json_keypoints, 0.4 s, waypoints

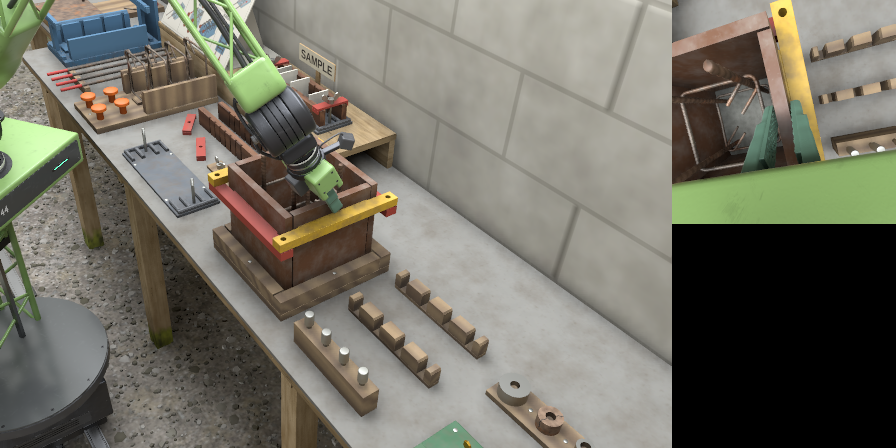R 888 24 199, 29 38 -88, 81 -59 1, 19. Base. Camera 1168 -975 950, -21 77 -61, 95 30 5
{"arm": {"points": [852.7, -21.9, 304.4, 872.0, 35.0, 198.7, 903.1, 12.1, 199.1]}, "base": [0.0, 0.0, 0.000]}

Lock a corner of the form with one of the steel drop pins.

{"arm": {"points": [851.6, -27.6, 337.9, 872.2, 28.6, 232.1, 902.9, 5.3, 232.7]}, "base": [0.1, 0.0, 0.000]}
